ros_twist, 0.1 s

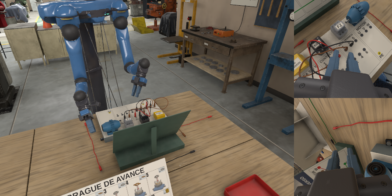R 534 -426 129, 73 -20 -66, -52 46 -72, 21. L 529 -74 213, 16 -59 -79, -97 -26 0, 20. Base. Camera 1352 -808 846, -60 62 -51, 73 69 -2

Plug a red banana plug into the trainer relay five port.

right_twist: {linear: {x: 0.110, y: -0.059, z: -0.035}, angular: {x: 0.93, y: -0.31, z: -0.76}}
right_gripper: {position: 0.021}
left_twist: {linear: {x: 0.003, y: -0.001, z: 0.007}, angular: {x: 0.00, y: 0.00, z: 0.00}}
left_gripper: {position: 0.021}
cmd_vel: {linear: {x: 0.000, y: 0.000}, angular: {z: 0.00}}
